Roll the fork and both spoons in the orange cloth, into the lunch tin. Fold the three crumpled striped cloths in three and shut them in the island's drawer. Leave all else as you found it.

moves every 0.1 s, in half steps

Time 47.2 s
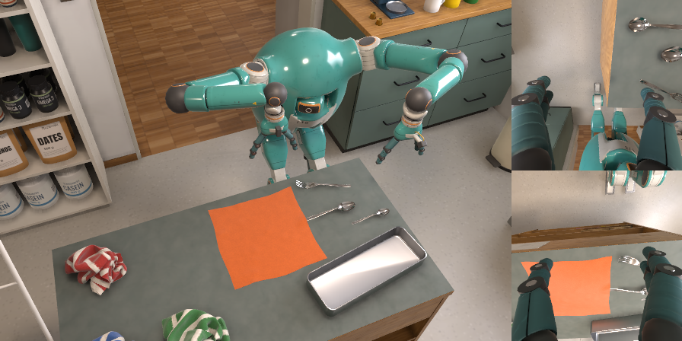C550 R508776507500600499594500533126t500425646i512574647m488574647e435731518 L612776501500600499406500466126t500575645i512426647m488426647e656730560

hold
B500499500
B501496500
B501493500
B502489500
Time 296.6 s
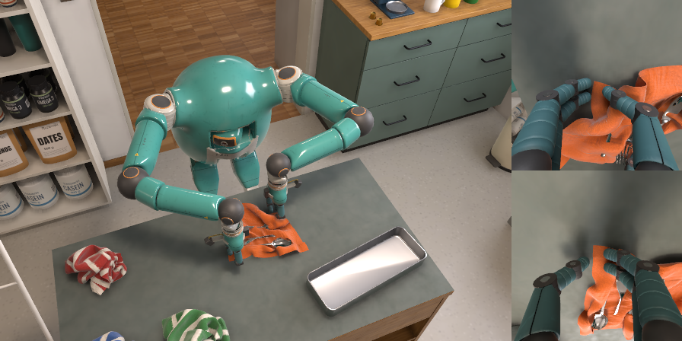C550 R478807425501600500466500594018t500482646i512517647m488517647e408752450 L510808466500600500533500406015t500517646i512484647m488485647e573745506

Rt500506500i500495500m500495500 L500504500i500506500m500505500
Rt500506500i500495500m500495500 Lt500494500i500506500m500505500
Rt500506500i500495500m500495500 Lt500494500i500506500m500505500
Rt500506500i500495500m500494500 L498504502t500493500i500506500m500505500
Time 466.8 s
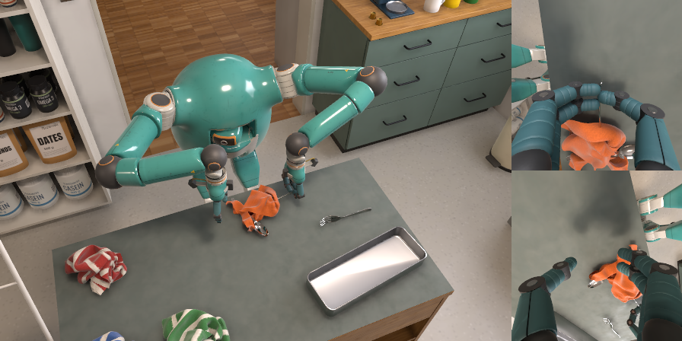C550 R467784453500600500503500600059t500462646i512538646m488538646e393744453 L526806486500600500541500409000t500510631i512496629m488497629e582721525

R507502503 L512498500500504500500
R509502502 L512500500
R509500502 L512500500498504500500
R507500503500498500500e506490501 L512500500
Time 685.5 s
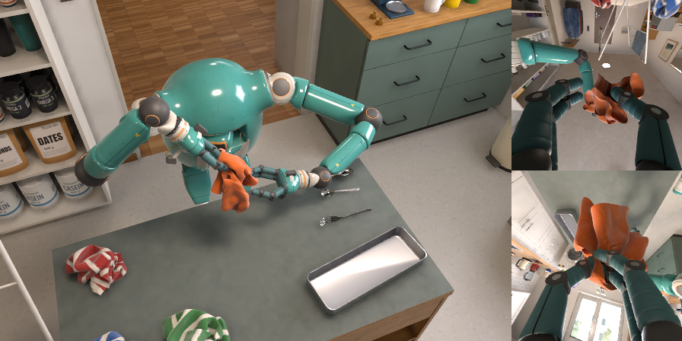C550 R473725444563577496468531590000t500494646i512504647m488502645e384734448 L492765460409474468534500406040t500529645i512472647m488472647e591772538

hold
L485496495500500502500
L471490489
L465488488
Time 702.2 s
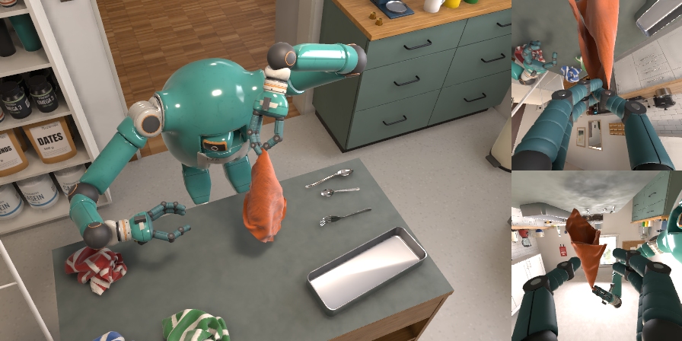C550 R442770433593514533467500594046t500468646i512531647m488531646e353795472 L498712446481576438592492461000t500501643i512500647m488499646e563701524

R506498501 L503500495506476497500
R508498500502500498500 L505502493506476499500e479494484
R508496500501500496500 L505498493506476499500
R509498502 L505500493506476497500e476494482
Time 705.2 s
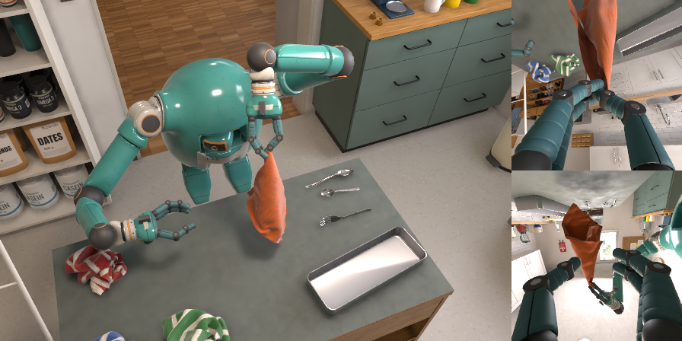C550 R445769433594509533466500594046t500468646i512531647m488531646e357799471 L501712444505581442600492496000t500501643i512502646m488499646e552697517

R515504515502510491500
R528506529503520485500
R532506537505524483500
R531502535504526481500 L500500500
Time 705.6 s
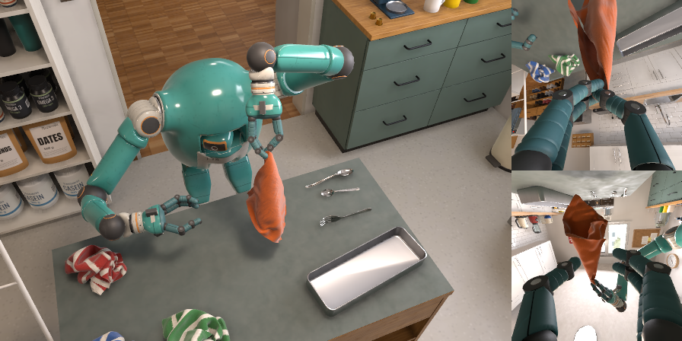C550 R452770440598496517483500599046t500468646i512531647m488531646e355809482 L501712444505581442600492496000t500501643i512502646m488499646e552697517

R533504534504526481500e495544556
R535504532502524481500e496540554
R535506532501524484500
R537506532499526484500
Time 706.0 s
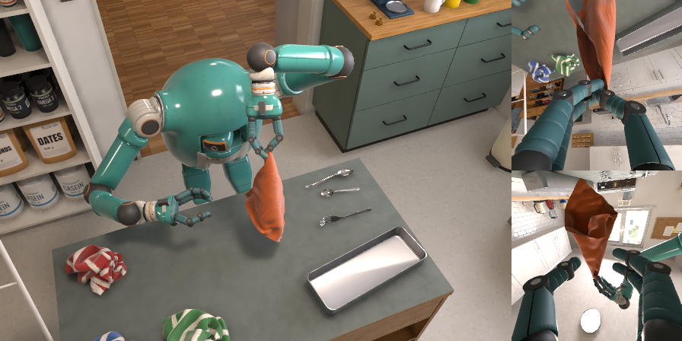C550 R459770446599484501499500600046t500468646i512531647m488531646e355815491 L501712444505581442600492496000t500501643i512502646m488499646e552697517

R539504531499526484500
R541504531499526484500
R543504530499526484500
R538502527499524484500
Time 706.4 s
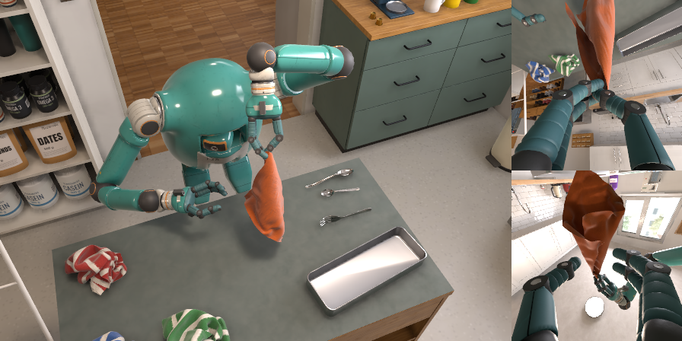C550 R468771452594472482519500598046t500468646i512531647m488531646e356821499 L501712444505581442600492496000t500501643i512502646m488499646e552697517

R522500518498514490500e494498503
hold
hold
R500500500500500500500
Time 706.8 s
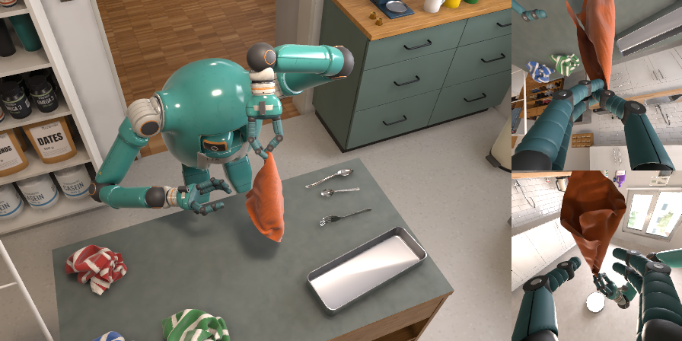C550 R469771453593469478523500597046t500468646i512531647m488531646e356821499 L501712444505581442600491496000t500501643i512502646m488499646e552697517

hold
hold
hold
hold
hold
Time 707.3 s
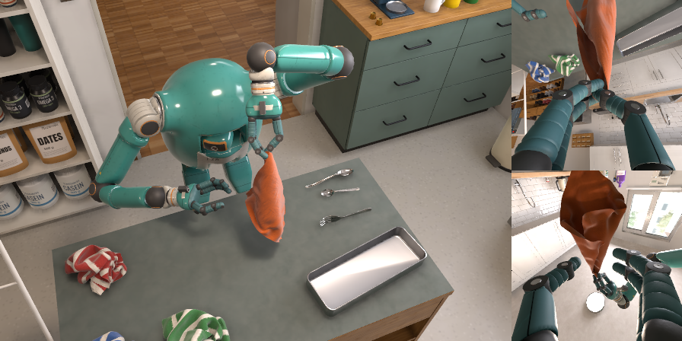C550 R469771454593469478523500597046t500468646i512531647m488531646e356821499 L501712444505581442600491496000t500501643i512502646m488499646e552697517

hold
hold
hold
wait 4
R506500497500508500500e516514507 L502500491500496500500
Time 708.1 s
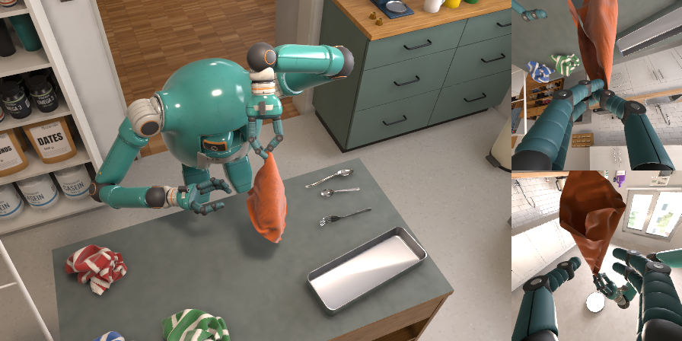C550 R469771454593469478523500597046t500468646i512531647m488531646e356821499 L501712444505581442600492496000t500501643i512502646m488499646e552697517

R511500496500516500500e546542526 L505500483500494500500
R513498493500520500500e578564546 L506500478500492500500
R515498491500522500500 L508500478500490500500
R517498491500524500500 L508500476500488500500
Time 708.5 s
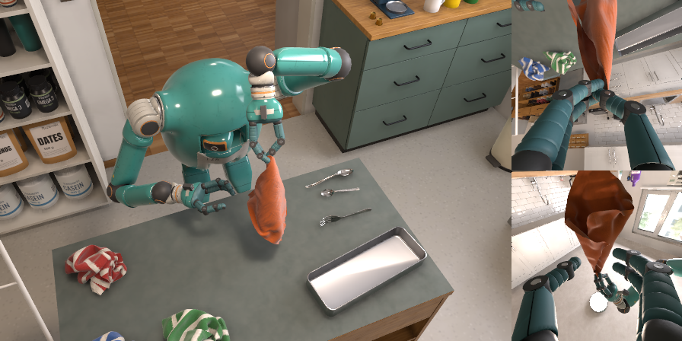C550 R472770452588469466536500593046t500468646i512531647m488531646e370832508 L502712440508581442600492502000t500501643i512502646m488499646e550697515

R516500489500526502500 L507500474500488500500
R512500489500524502500e619538567 L506500476500490498500
R508500490502518500500e647528586 L505498485498492498500
R509502494500512500500e662510591 L504500489498494500500
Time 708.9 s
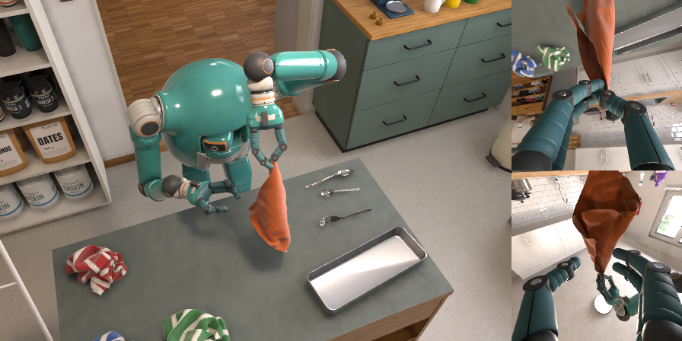C550 R475770449581469451551499586046t500468646i512531647m488531646e397841523 L504712435513581443599491510000t500501643i512502646m488499646e546697513

R508500500e621496566 L504500491500494500500
R506500499500504500500e568492536 L504500489500494500500
R502500498500506500500e532494518 L503498485500494500500
R502500498e514498509 L506500478500492500500
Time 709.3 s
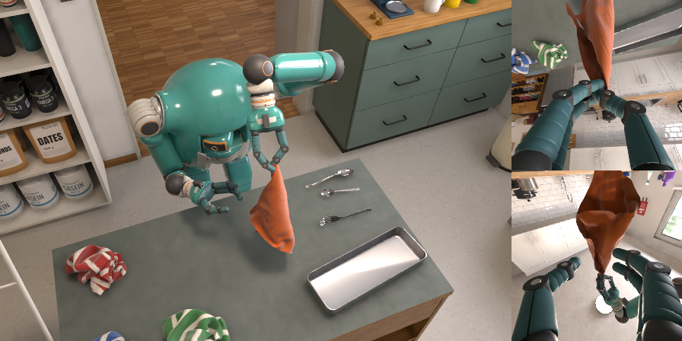C550 R476770449579469447555500583046t500468646i512531647m488531646e415840533 L505712432515581444599491514000t500501643i512502646m488499646e544697512

L505500483500492500500
hold
hold
hold
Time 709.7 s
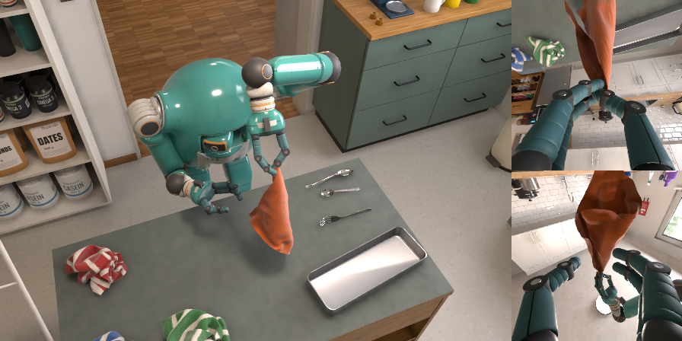C550 R476770449579469447556500583046t500468646i512531647m488531646e415839533 L505712430517581444598491517000t500501643i512502646m488499646e542697511

L502500500
hold
hold
L500498498
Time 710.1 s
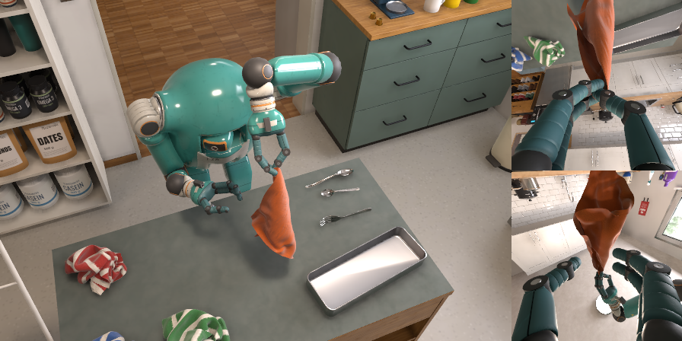C550 R476770449579469447556500583046t500468646i512531647m488531646e415839533 L505712430517581444598491517000t500501643i512502646m488499646e543697511

hold
L500500500
hold
hold
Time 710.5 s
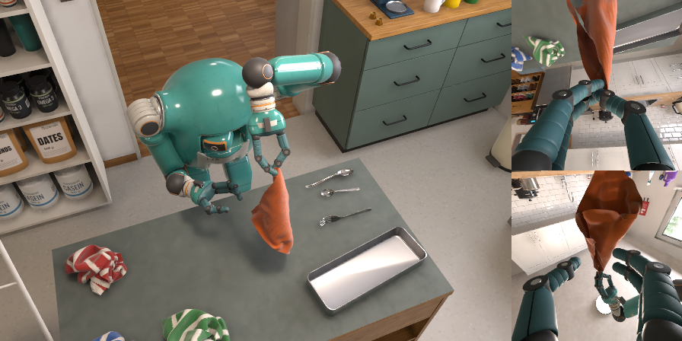C550 R476770449579469447556500583046t500468646i512531647m488531646e415839533 L506712430517581444598491517000t500501643i512502646m488499646e542697511

hold
hold
hold
hold
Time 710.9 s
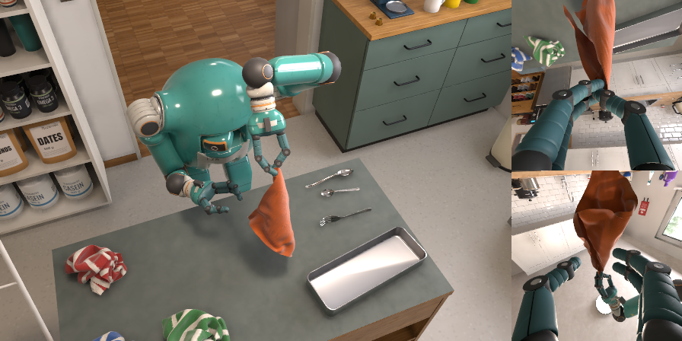C550 R476770449579469447556500583046t500468646i512531647m488531646e415839533 L506712430517581444598491517000t500501643i512502646m488499646e543697511

hold
hold
hold
hold
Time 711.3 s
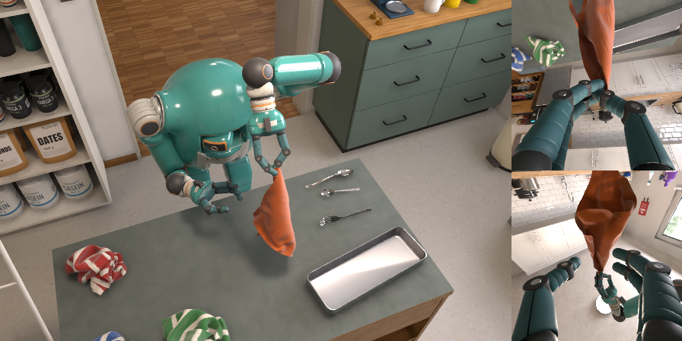C550 R476770449579469447556500583046t500468646i512531647m488531646e415839533 L506712430517581444598491517000t500501643i512502646m488499646e543697511

hold
hold
hold
hold
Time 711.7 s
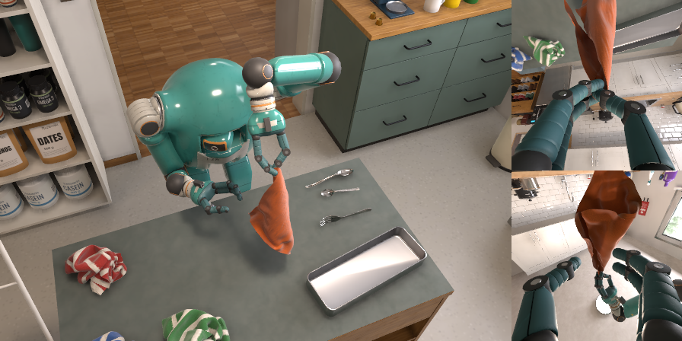C550 R476770449579469447556500583046t500468646i512531647m488531646e415839533 L506712430517581444598491517000t500501643i512502646m488499646e543697511

hold
hold
hold
hold
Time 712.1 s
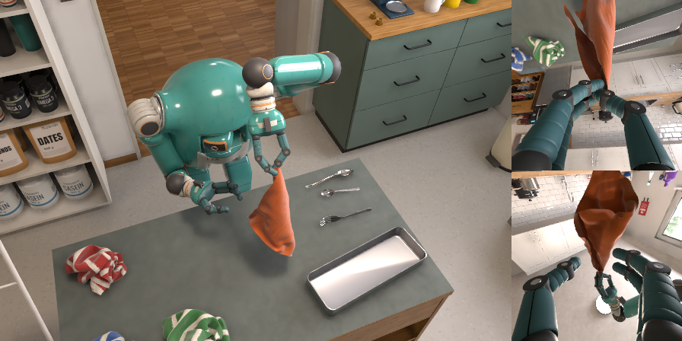C550 R476770449579469447556500583046t500468646i512531647m488531646e415839533 L506712430517581444598491517000t500501643i512502646m488499646e543697511

hold
hold
hold
hold
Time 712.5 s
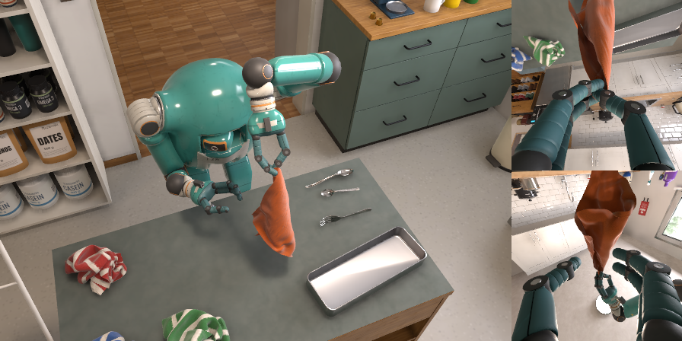C550 R476770449579469447556500583046t500468646i512531647m488531646e415839533 L506712430517581444598491517000t500501643i512502646m488499646e543697511

hold
hold
hold
hold
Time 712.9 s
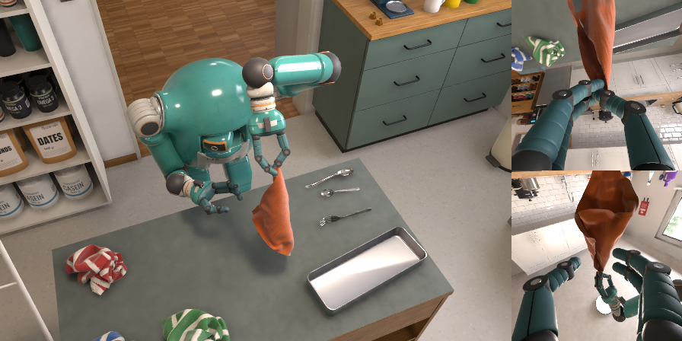C550 R476770449579469447556500583046t500468646i512531647m488531646e415839533 L506712430517581444598491517000t500501643i512502646m488499646e543697511

hold
hold
hold
hold
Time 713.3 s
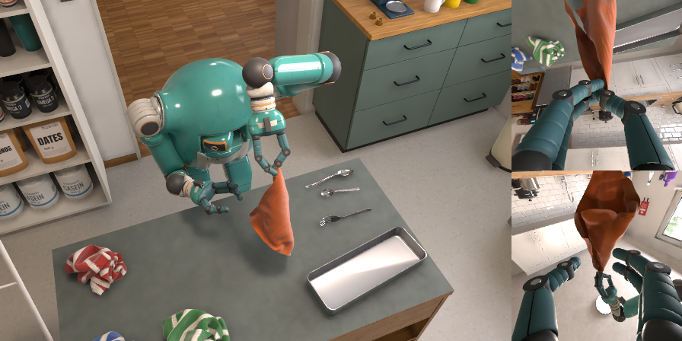C550 R476770449579469447556500583046t500468646i512531647m488531646e415839533 L506712430517581444598491517000t500501643i512502646m488499646e543697511

hold
hold
hold
hold
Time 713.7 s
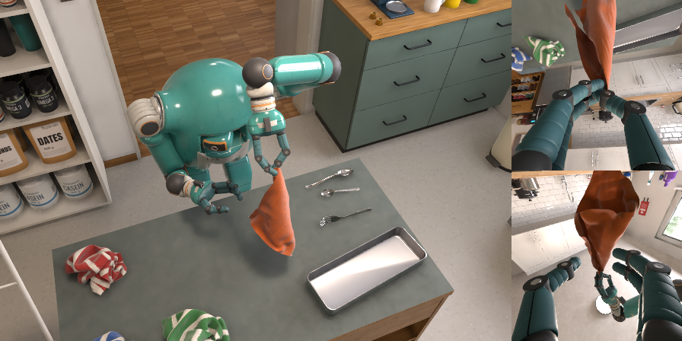C550 R476770449579469447556500583046t500468646i512531647m488531646e415839533 L506712430517581444598491517000t500501643i512502646m488499646e543697511

hold
hold
hold
hold
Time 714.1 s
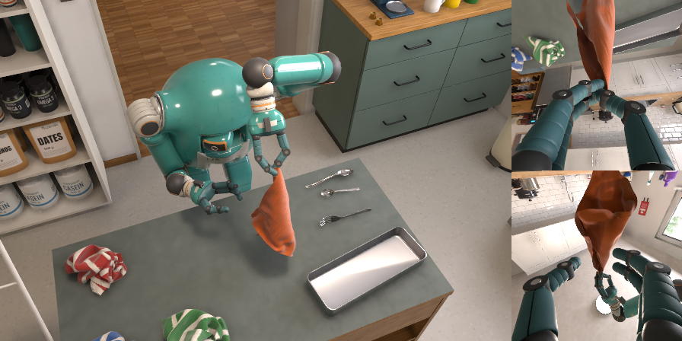C550 R476770449579469447556500583046t500468646i512531647m488531646e415839533 L506712430517581444598491517000t500501643i512502646m488499646e543697511

hold
hold
hold
hold
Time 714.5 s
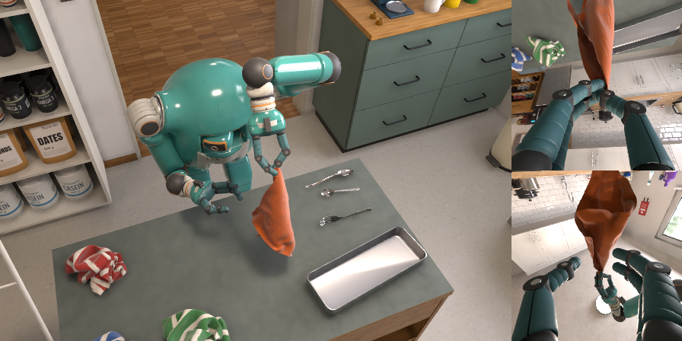C550 R476770449579469447556500583046t500468646i512531647m488531646e415839533 L506712430517581444598491517000t500501643i512502646m488499646e543697511

hold
hold
hold
hold
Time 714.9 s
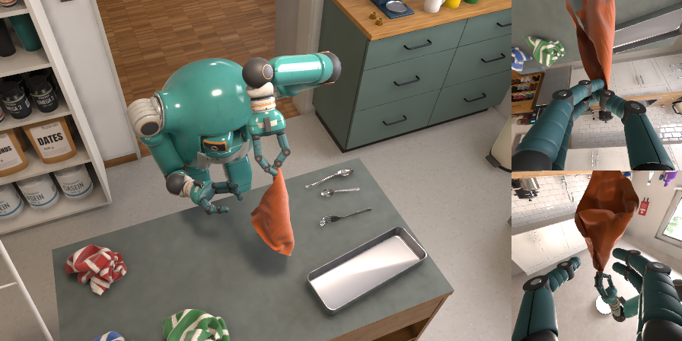C550 R476770449579469447556500583046t500468646i512531647m488531646e415839533 L506712430517581444598491517000t500501643i512502646m488499646e543697511

hold
hold
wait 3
R502500498t500501500i500499500
R507498482t500504499i500498500m500498500
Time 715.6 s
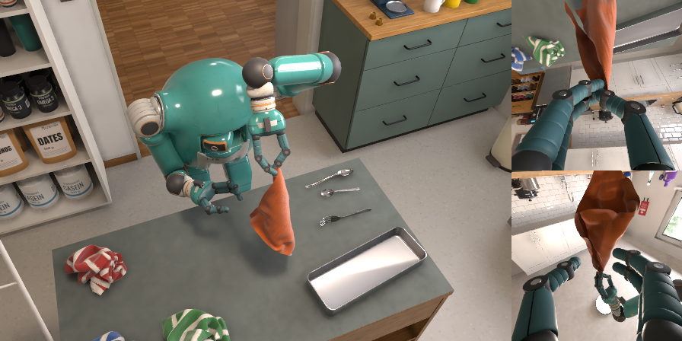C550 R476770449579469447556500583045t500468646i512530647m488531646e415839533 L506712430517581444598491517000t500501643i512502646m488499646e543697511

R514496467t500515496i500489498m500490498
R517496462t500503500i500498500m500498500
R519494464t500513497i500489498m500489498e524496465
R520492468t500495502i500503501m500502501
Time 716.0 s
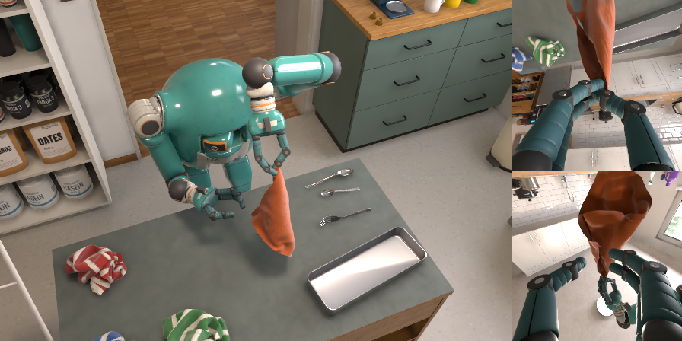C550 R480769441579469447555500583031t500477644i512524646m488525646e419839524 L506712430517581444598491517000t500501643i512502646m488499646e543697511

R521490471m500502501
R524490477t500492502i500505501
R529488480
R533486483e522490475
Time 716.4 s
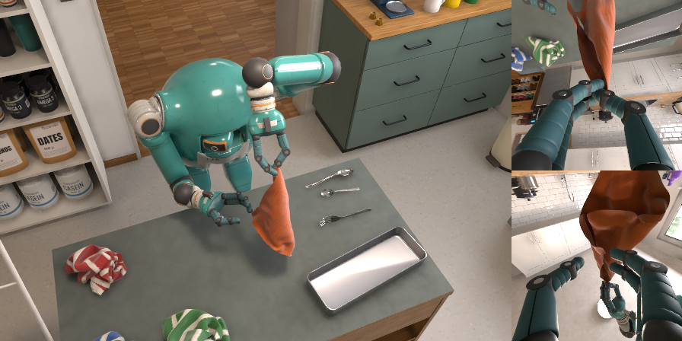C550 R485766436579469447555500583037t500473646i512527647m488527646e423837518 L505712430517581444598491517000t500501643i512502645m488499646e542697511

R534486487e513492473
R521490494e505496483
R506496499e501500494
hold
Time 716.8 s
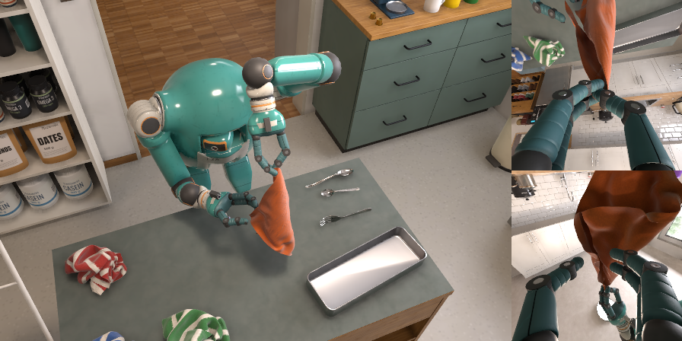C550 R490764434579469447556500583037t500472646i512527647m488527647e425836514 L506712430517581444598491517000t500501643i512502645m488499646e542697511

hold
hold
hold
hold
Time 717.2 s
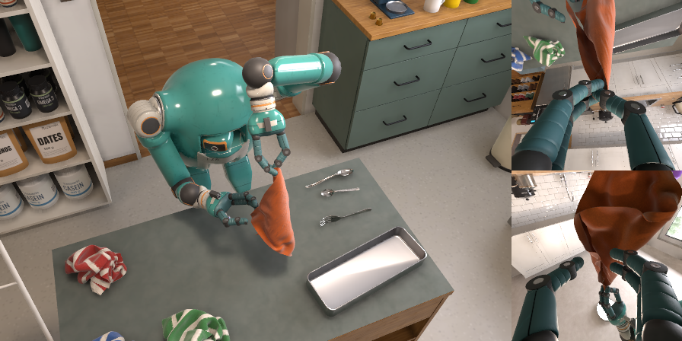C550 R490764434579469447556500583038t500472646i512527647m488527647e425836514 L506712430517581444598491517000t500501643i512502645m488499646e542697511

hold
hold
hold
hold
R505500495
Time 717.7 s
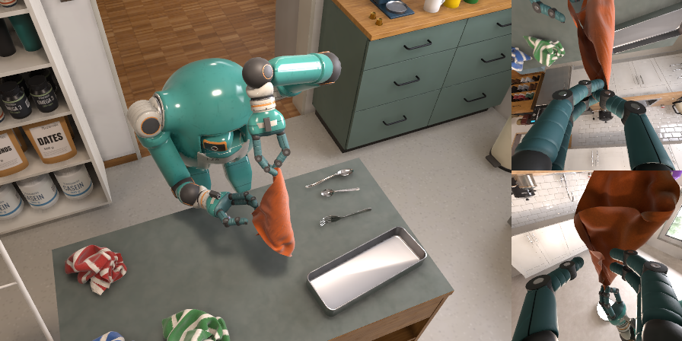C550 R490764434579469447556500583038t500472646i512527647m488527647e425836514 L506712430517581444598491517000t500501643i512502645m488499646e542697511

R508500490
R506500491
hold
hold
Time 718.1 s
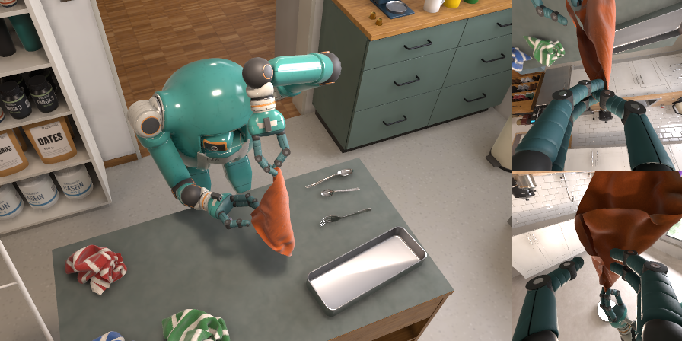C550 R491764432579469447556500583038t500472646i512527647m488527647e425836513 L506712430517581444598491517000t500501643i512502645m488499646e542697511

hold
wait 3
Rt500504500i500496500m500496500
Rt500505500i500495500m500495500
Rt500505500i500495500m500495500
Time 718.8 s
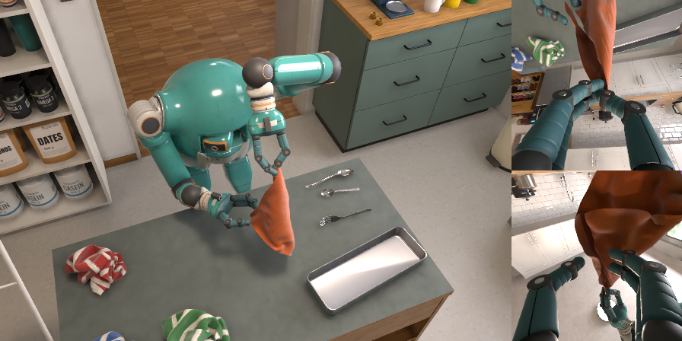C550 R491764432579469447556500583032t500475646i512524647m488524647e425836513 L506712430517581444598491517000t500501643i512502645m488499646e542697511

Rt500505500i500495500m500495500
Rt500505500i500495500m500495500
Rt500505500i500495500m500495500
Rt500505500i500495500m500495500
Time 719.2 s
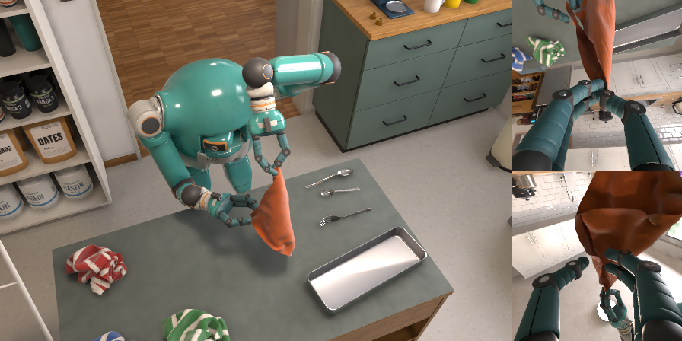C550 R491764432579469447556500583021t500481646i512519647m488519647e425836513 L506712430517581444598491517000t500501643i512502645m488499646e542697511

Rt500505500i500495500m500495500
Rt500505500i500495500m500495500
Rt500505500i500495500m500495500
Rt500505500i500495500m500495500
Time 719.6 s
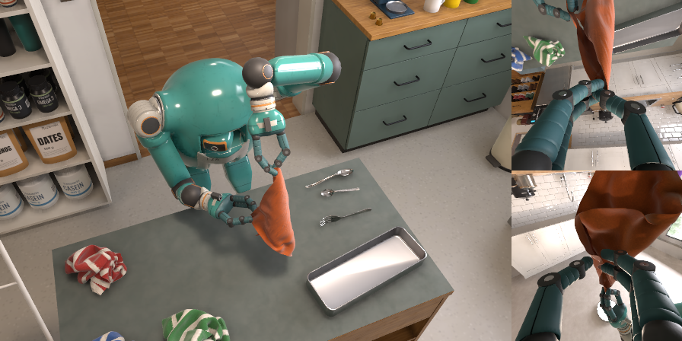C550 R491764432579469447556500583008t500487646i512512647m488512647e425836513 L506712430517581444598491517000t500501643i512502645m488499646e542697511

Rt500505500i500495500m500495500
Rt500505500i500495500m500495500
Rt500505500i500495500m500495500
Rt500505500i500495500m500495500
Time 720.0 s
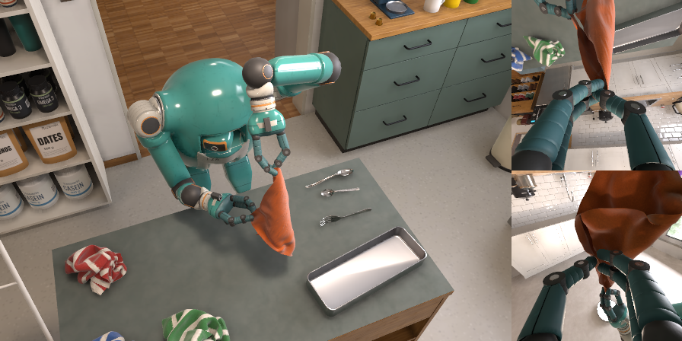C550 R491764432579469447556500583000t500493646i512507647m488508647e425836513 L506712430517581444598491517000t500501643i512502645m488499646e542697511

Rt500505500i500495500m500495500
Rt500505500i500494500m500494500
Rt500506497i500495498m500496498
Rt500517491i500486493m500487494
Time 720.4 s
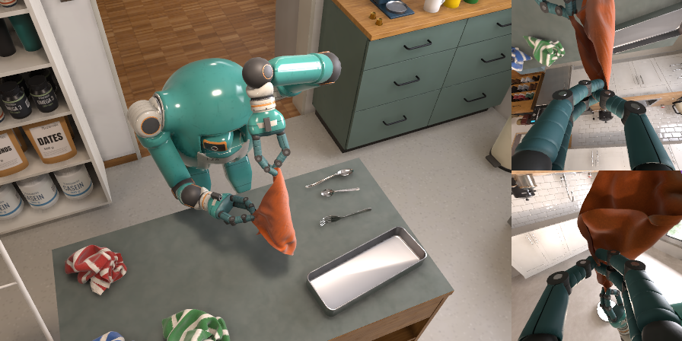C550 R491764432579469447556500583000t500494647i512506648m488504647e425836513 L506712430517581444598491517000t500501643i512502645m488499646e542697511

Rt500526484i500478488m500480489
Rt500529482i500476487m500478488
Rm500480489
hold
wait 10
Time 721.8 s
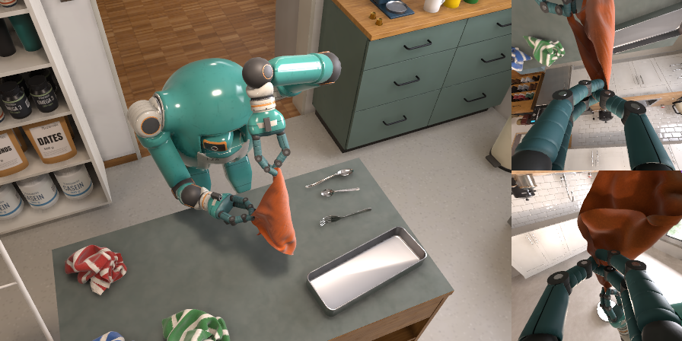C550 R491764432579469447556500583000t500496646i512506648m488500646e425836513 L506712430517581444598491517000t500501643i512502645m488499646e542697511

R491494498506492511500 L507502505502514500500
R481488496510484520500 L512502508502528500500
R476486492511480524500 L516504509504532499500
R478486492513480526500 L516504509504532499500
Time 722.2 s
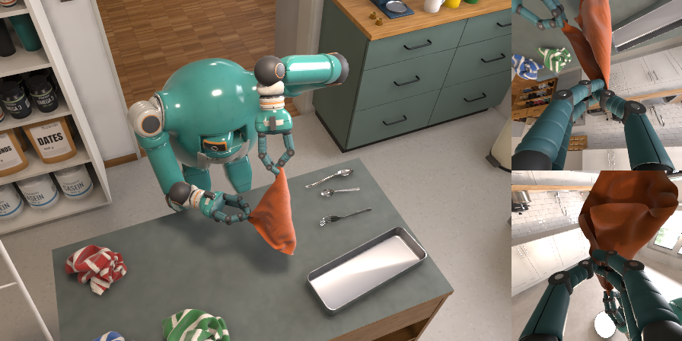C550 R488762432587482454547502588000t500498645i512502646m488500646e422834501 L508713432507582444600491498000t500501643i512502646m488499646e548699512

R478482490513480526500m500482490e475464401 L516506509504532501500
R500502500500498500500 L495500493500488500500
R500500502 L488496492
hold
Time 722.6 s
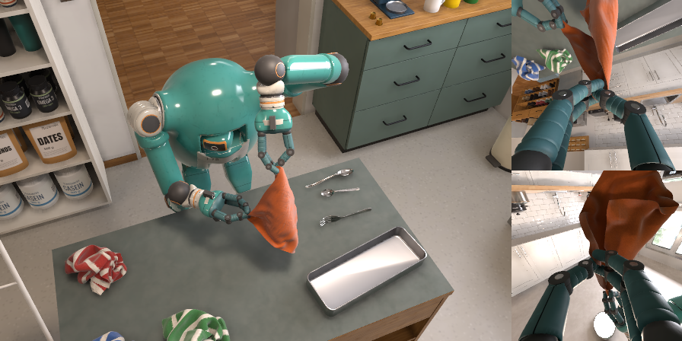C550 R488762432588482455546501589000t500498645i512502646m488500646e421834500 L507712432508582444600490500000t500501643i512502646m488499646e548700512

R502502498 L504502497
hold
hold
hold
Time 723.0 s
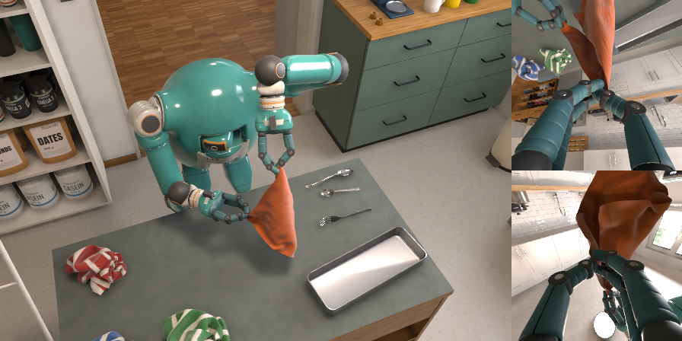C550 R488762432588482455546502589000t500498645i512502646m488500646e421834500 L507712431508582444600490500000t500501643i512502646m488499646e548700512

hold
hold
hold
hold
